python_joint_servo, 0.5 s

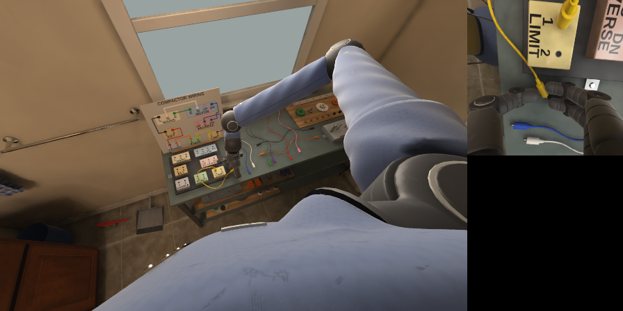R joints 78 37 -118 116 -62 -24 164, 536 -170 866, -1 0 -100, 100 3 -1, 11, tips 0 -21 159, 15 9 160, -15 17 160. Torso joints 932. Base. Head -19 58. Camera 122 -29 1732, 49 -17 -85, -33 -94 0
arm.servo_j([1.357, 0.648, -2.062, 2.031, -1.078, -0.419, 2.860])
arm.gripper.move(0.011)
arm.move_thumb(0.000, -0.021, 0.159)
arm.move_index(0.015, 0.009, 0.160)
arm.move_middle(-0.015, 0.017, 0.160)
torso.move(0.932)
base.move(0.000, 0.000, 0.000)
head.move(-0.335, 1.017)

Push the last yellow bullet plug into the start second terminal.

arm.servo_j([1.369, 0.705, -2.085, 2.040, -1.049, -0.416, 2.721])
arm.gripper.move(0.005)
arm.move_thumb(0.000, -0.019, 0.159)
arm.move_middle(-0.015, 0.007, 0.160)
torso.move(0.934)
